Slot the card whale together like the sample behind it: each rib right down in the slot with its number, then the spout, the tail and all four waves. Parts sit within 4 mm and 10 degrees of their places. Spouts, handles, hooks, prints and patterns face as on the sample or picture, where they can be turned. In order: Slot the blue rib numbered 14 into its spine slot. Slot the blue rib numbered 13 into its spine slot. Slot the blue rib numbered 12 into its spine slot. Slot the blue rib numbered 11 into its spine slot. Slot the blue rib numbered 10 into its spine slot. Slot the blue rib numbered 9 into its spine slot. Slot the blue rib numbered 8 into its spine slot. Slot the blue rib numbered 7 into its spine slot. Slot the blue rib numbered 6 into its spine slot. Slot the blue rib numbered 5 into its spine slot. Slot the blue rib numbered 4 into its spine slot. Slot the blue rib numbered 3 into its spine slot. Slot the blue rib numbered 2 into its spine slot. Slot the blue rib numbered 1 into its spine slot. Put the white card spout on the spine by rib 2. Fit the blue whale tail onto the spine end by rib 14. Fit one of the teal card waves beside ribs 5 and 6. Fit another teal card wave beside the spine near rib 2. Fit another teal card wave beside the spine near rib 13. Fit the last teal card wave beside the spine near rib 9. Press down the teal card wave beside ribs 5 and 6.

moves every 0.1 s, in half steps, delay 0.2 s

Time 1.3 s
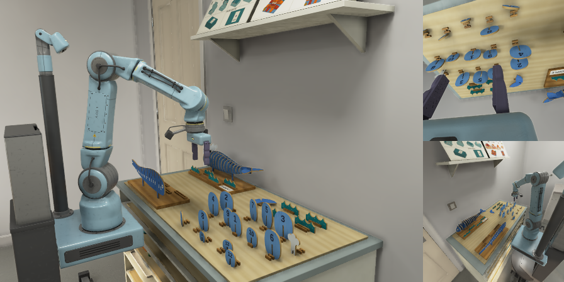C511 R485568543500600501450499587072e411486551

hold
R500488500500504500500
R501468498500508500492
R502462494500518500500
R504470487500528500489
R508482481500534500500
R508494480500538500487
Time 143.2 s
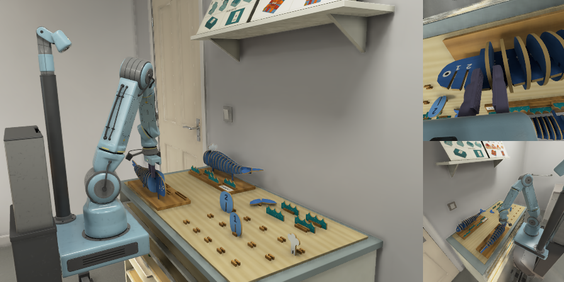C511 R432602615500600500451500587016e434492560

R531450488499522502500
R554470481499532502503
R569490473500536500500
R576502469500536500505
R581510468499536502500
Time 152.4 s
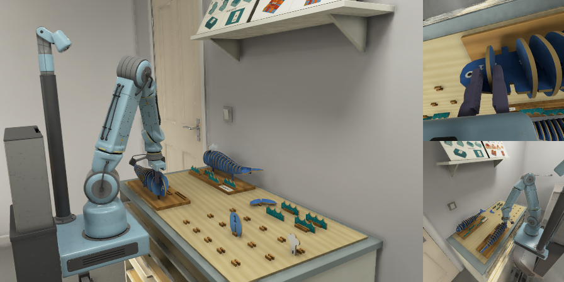C511 R438607604500600499451501587016e435491555

R499496502
R499490504
R499472502
R502452501
R503434497500506500500
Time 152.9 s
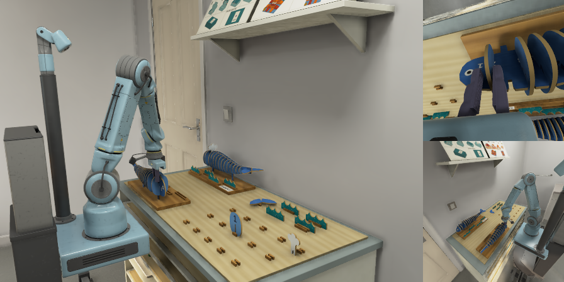C511 R438605605500600499451500587016e434491555

R509428492500512500500
R525444479501522498500
R545466462501532498503
R562486448500538500500
R571500438500538500503
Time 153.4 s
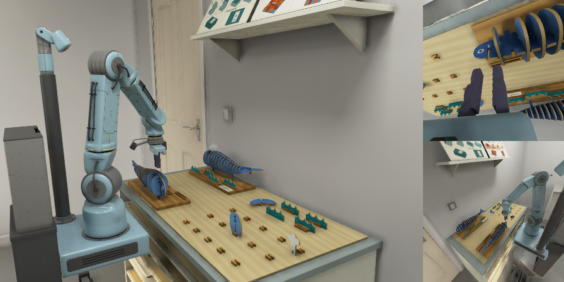C511 R442589602501600500463501593016e414486547

R576508436500536500500
R577512434501538498500
R577512434501540498500
R577514434499538498500
R576514436499538498500
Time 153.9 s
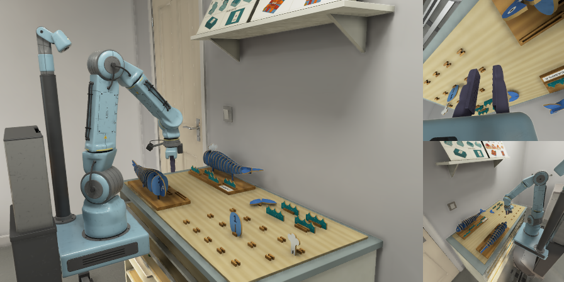C511 R464590583501600500502500600021e416486544

R576514436499538498503e556510469
R574512435499538498500
R572512436500538500500
R573512439500538500500
R573514439499538498500
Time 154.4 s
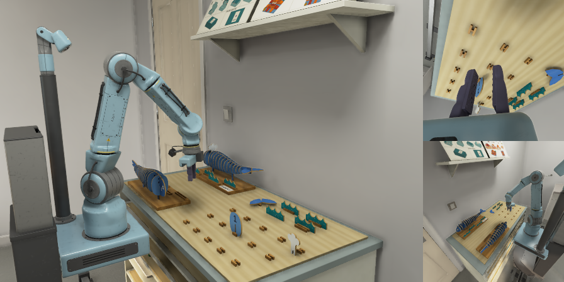C511 R482593567502600499534500594024e428488537

R571514438499538498500
R571512438498536499500
R571514438498536499500
R571516440499538498500e551526472
R566522443499538498500
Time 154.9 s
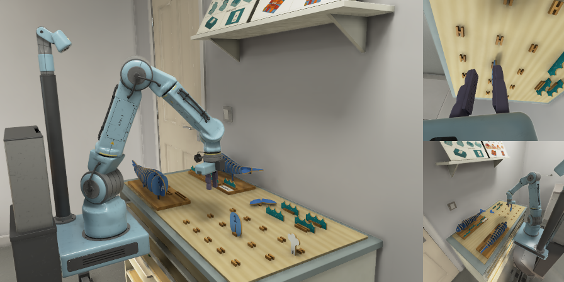C511 R503596550502600498565500576024e442493530

R561530445498536499500
R545540462498528499500
R528542477499520498500
R512526489
R503510497500504500500
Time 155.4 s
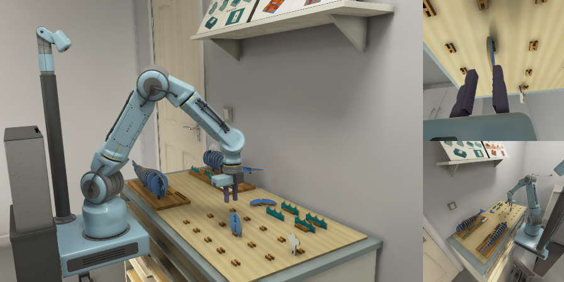C511 R518605537502600496586500552024e456501525

hold
hold
hold
hold
R496520499
R493540496
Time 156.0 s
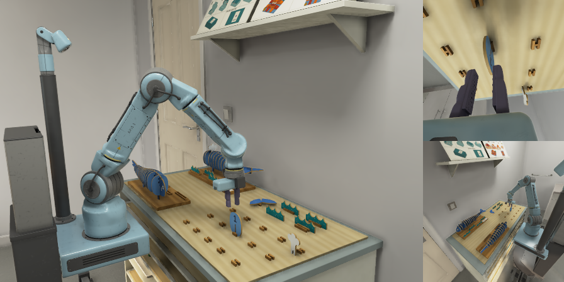C511 R519607536502600496587500549024e459503524

R491548495
R491544495
R494528498
R498514499
hold
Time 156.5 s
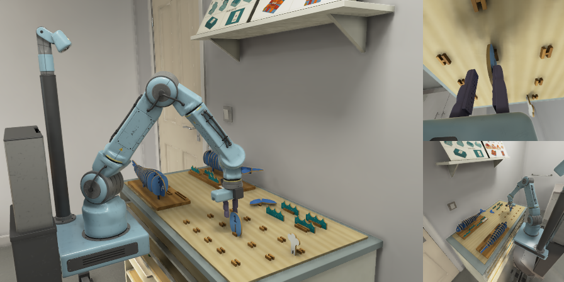C511 R517617535502600496587500549024e463506524

hold
R500500500500500500476
hold
hold
hold
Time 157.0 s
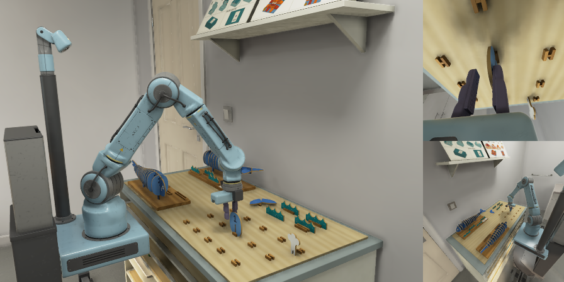C511 R517618535502600496587500549017e464506524

hold
hold
R500496500
R500480500
R498460501500498500500e475482494
R486444510500486500500e459474496
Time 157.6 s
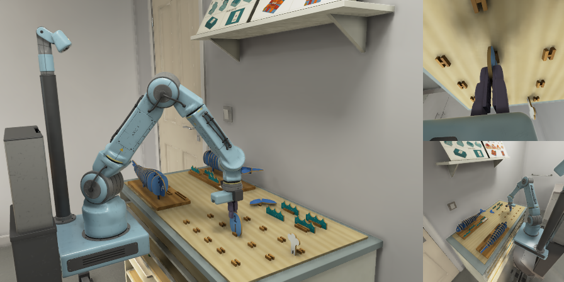C511 R517617535502600496587500549004e463505524

R475434521500474500500e447466503
R460440536501466502500
R448448547501464502500
R440458553502464501500
R437462556500466500500
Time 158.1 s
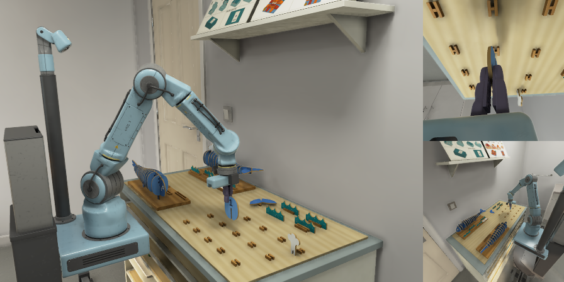C511 R510602541502600497575500566004e449496526

R434464557499466502500
R432466559501464502500
R434468557501464502500
R437470556501464502500
R436472558502464501500
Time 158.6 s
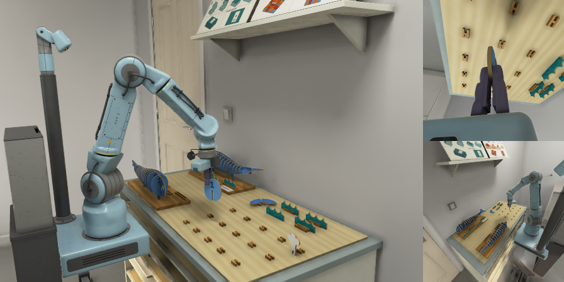C511 R494593555503600498552501585004e435490532

R435474555500464500500
R435476555499464502500
R437480556499466502500
R437482556501466502500
R437484554501464502500
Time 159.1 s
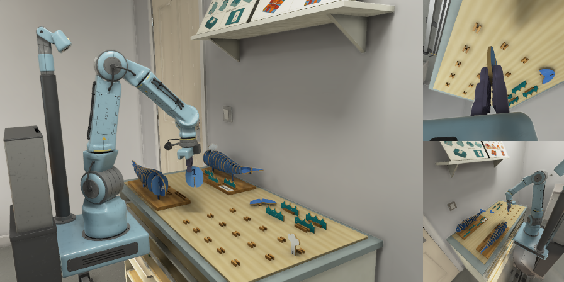C511 R476585570502600499520501598004e417486541

R437486554499464502500
R437488554499466502500
R437490556499464502500e454502515
R437492554500464500500e460502513
R440496553500464500500e474502504
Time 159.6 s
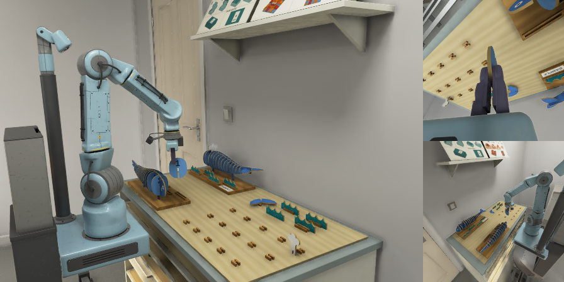C511 R457581587501600499483501599004e400486548

R444502548501466502500e492500500
R457512539501470502500e511500497
R471520527499478502500e526498497
R486516512500488500500e521498498
Re509500499
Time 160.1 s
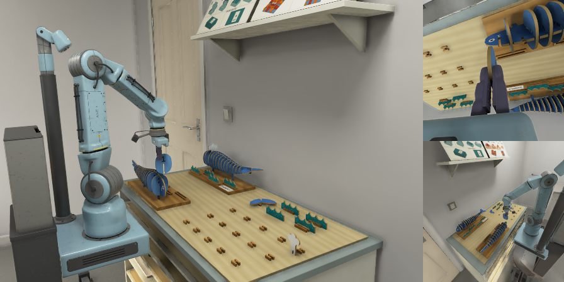C511 R443581598500600499456501590004e398486548

R500500500
R502500501500500500500
hold
R498506499
R496514499502502501500
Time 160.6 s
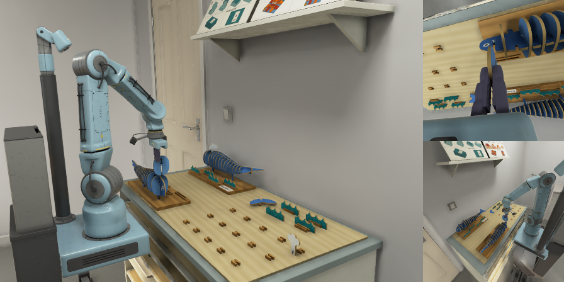C511 R441583600500600499451501587004e400485548

R499520498
R501524498
R500534500
R498544499
R498544499499500502500
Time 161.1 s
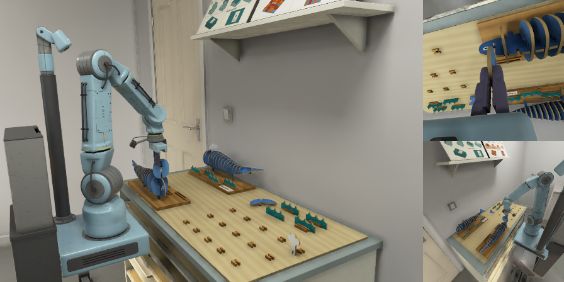C511 R441588599500600500452500587004e409485547

R498536501e571510499
R498532499
R500530500
R500530500
R500530500
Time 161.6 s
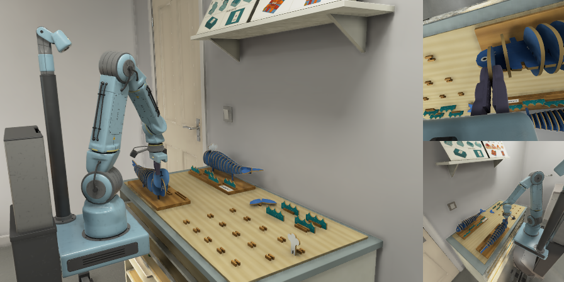C511 R441598599500600499451501587004e424487547

R498532499
R498532499
R498526499
R499524498
R501522498
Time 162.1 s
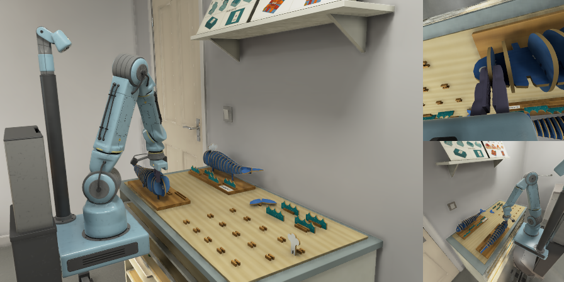C511 R441605599500600500451500587005e433490551

R501510498
R500504500
hold
R500504500499500502507
R500502500
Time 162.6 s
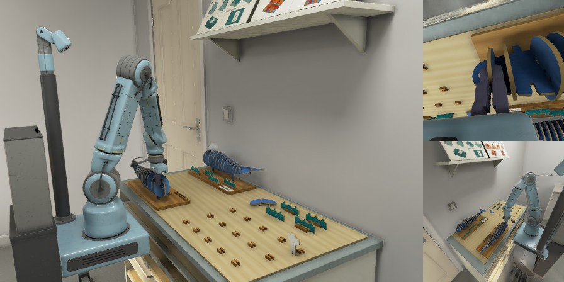C511 R441608599500600499451500587004e435491552

R500500500500500500510
hold
hold
hold
hold
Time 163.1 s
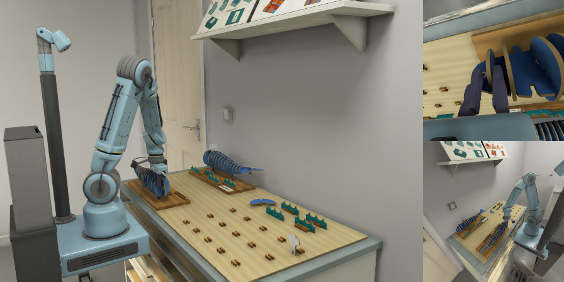C511 R441608599500600499451500587016e435491552

R499496502
R499490504
R499474502
R502454501
R502436499
R505428497500504500500
R520430483500514500500
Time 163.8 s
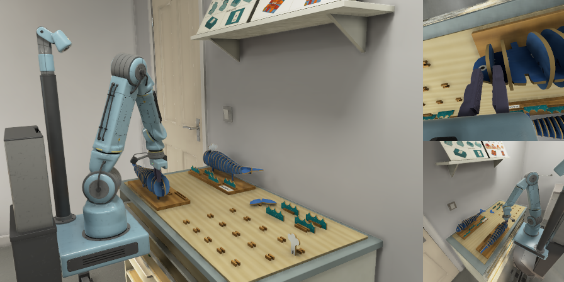C511 R440602600500600499452500587016e429489549

R537436467500526500503
R556460452500530500500
R573484439500530500500
R584500432500530500500
R582506429500530500500
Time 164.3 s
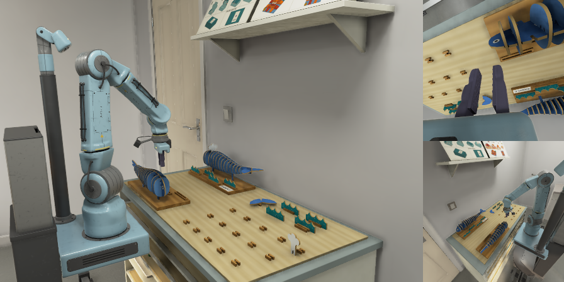C511 R448586594500600500467500594019e402485548

R582510429498530499500
R582510431498528499500
R582510431498528499503
R582512429500530500500
R581512433501528498500
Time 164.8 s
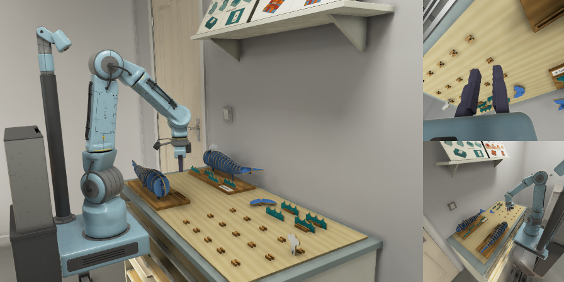C511 R470587575499600500494500600019e416486542

R581510433499528498500
R581512433498528499500
R579512432500528500500
R579514432500530500500
R581514433498530499500e560528462
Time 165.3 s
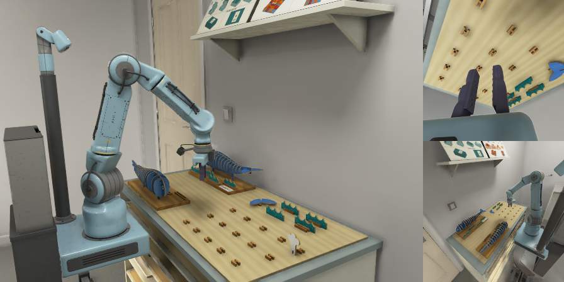C511 R493589556499600500521500598022e433490532

R581514435498528499500e558530461
R582514431501530498500
R579514434501530498500
R579516434498528499500
R579518434498528499500
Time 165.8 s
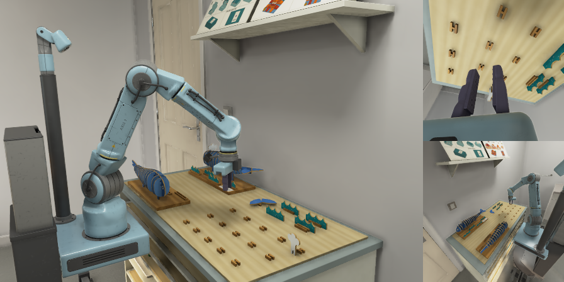C511 R518593536500600500550500586022e453500520

R579518432500530500500
R579516432500530500500e557552470
R581516433499530498500e557556471
R579518434499530498500e555558477
R578518436498528499500
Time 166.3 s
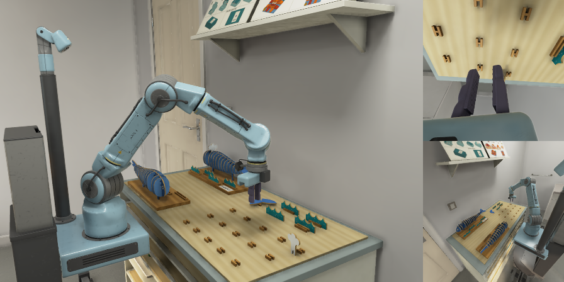C511 R540598517499600500572500569022e469513513

R578526436500530500500
R570534442501528498500
R551542457499524498500
R530544476498516499500
R513528491500508500500
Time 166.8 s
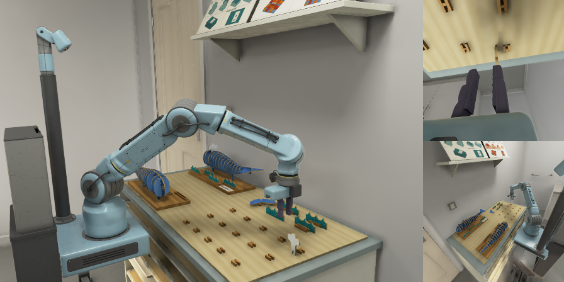C511 R561605500500600500588500547022e484532509

R503512497
hold
hold
R500520500
R497538497502502499500
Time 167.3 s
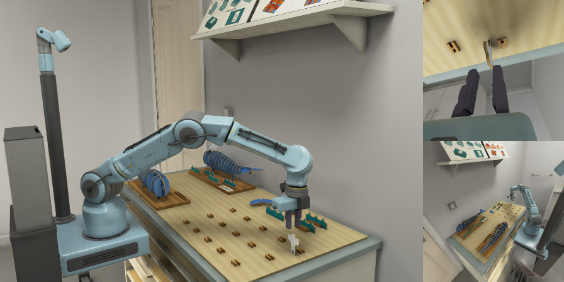C511 R563610498500600500591500542022e486536508

R495548496
R495540496500500500500
R496526499
R498512499
hold
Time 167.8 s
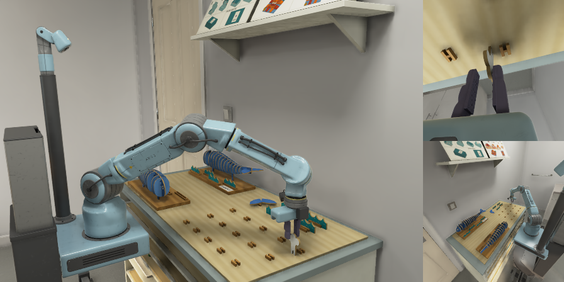C511 R562619498500600501591500541022e487538507

hold
R498500499500500500478
hold
R500500500
hold
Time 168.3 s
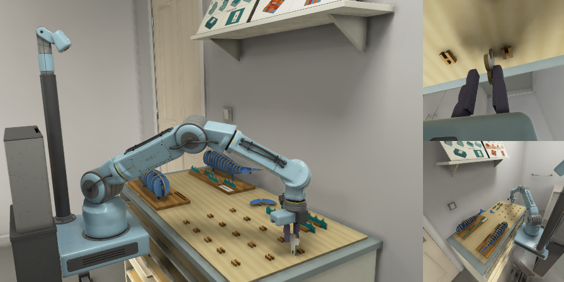C511 R562620497500600501591500541022e488539506

hold
hold
R500496500
R500480500
R497460503500498500500e489482496
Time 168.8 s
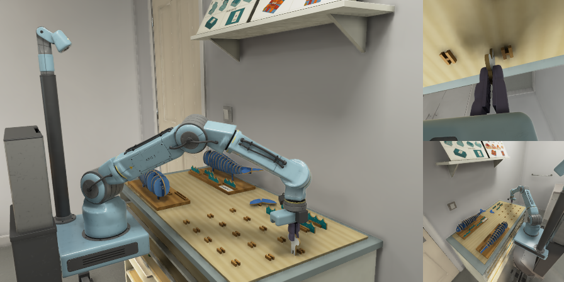C511 R562620497500600501591500541004e488539506

R483440516500486500500
R465432531500474500500
R447442551500470500500
R435456562499470502500
R427466568501472502500
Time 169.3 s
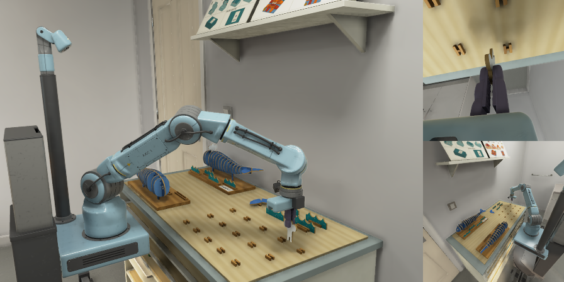C511 R558609501500600501587499550004e482530507

R426472571502474501500
R427474568500474500500
R427474568499474502500e445448521
R426472571499474502500
R426474569502474501500
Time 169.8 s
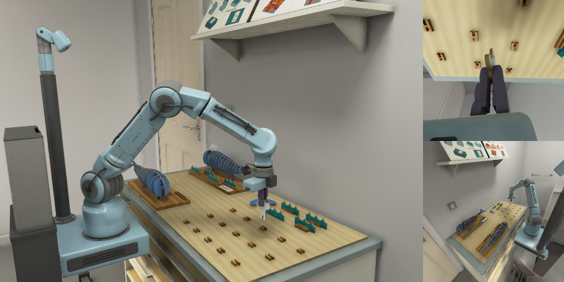C511 R539599519500600501570500571004e467511514

R426476569502474501500
R426476569500474500500
R425476573499474502500
R426478569499474502500
R427480568502474501500e446472527
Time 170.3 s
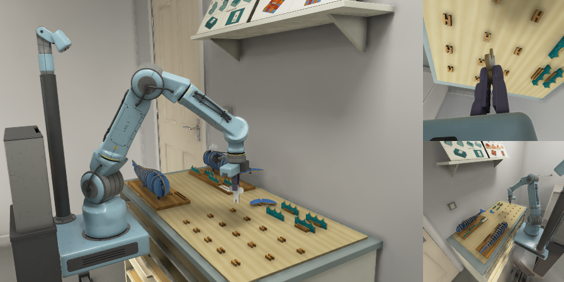C511 R518592538500600500550500586004e451498522

R424480571500474500500e443474529
R426482569500474500500
R428482572500472500500
R423484573500472500500
R424486571501474502500
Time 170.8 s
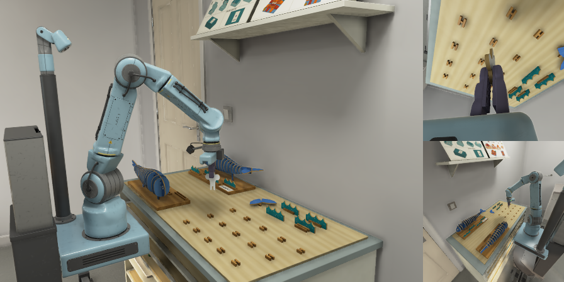C511 R497587557500600499527501596004e436490531

R426486569501474502500
R425488573500472500500
R423490575500472500500
R426490571500472500500
R426492571500472500500
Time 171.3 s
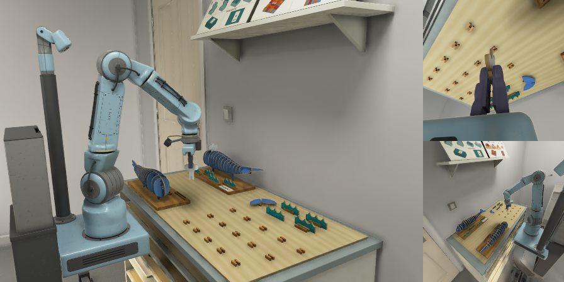C511 R474583579500600499498501600004e417486542

R423492573502472501500
R423492573501472502500
R423492573499472502500
R426498571500472500500
R429506566502470501500
